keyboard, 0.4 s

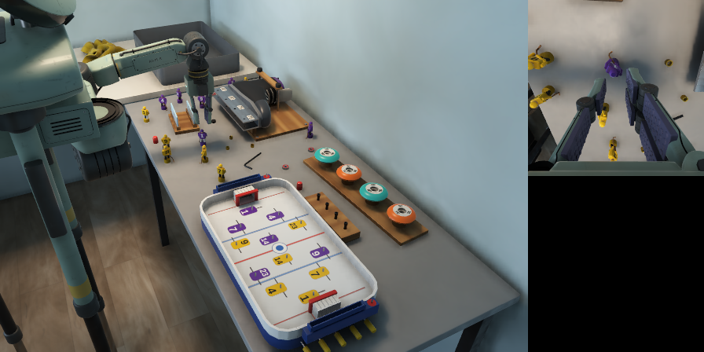R -206 740 1359, 0 100 -1, 93 0 37, 24. Base. Camera 1608, 0 59 81, 100 0 0

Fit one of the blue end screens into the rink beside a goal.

> a36 f8 w85 e1
